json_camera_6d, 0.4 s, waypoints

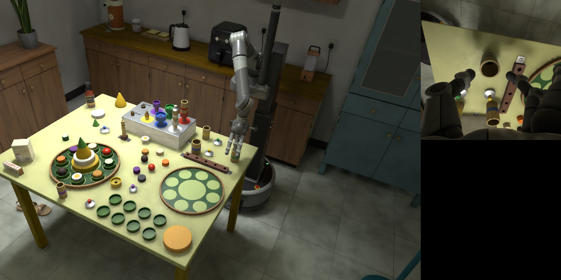R 161 29 1908, -9 83 55, -33 50 -80, 67, tips 0 -46 176, 30 124 157, 0 44 178, -30 125 157. Base. Camera 2133, 8 -79 -60
{"arm": {"position": [0.161, 0.029, 1.908], "rotation": [0.940, 0.257, -0.224, -0.328, 0.498, -0.803], "gripper": 0.067, "thumb": [0.000, -0.046, 0.176], "index": [0.030, 0.124, 0.157], "middle": [0.000, 0.044, 0.178], "ring": [-0.030, 0.125, 0.157]}, "base": [0.000, 0.000, 0.000]}

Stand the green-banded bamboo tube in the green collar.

{"arm": {"position": [0.161, 0.028, 1.907], "rotation": [0.961, 0.217, -0.168, -0.260, 0.515, -0.817], "gripper": 0.067, "thumb": [0.000, -0.047, 0.176], "index": [0.030, 0.124, 0.157], "middle": [0.000, 0.044, 0.178], "ring": [-0.030, 0.123, 0.158]}, "base": [0.000, 0.000, 0.000]}
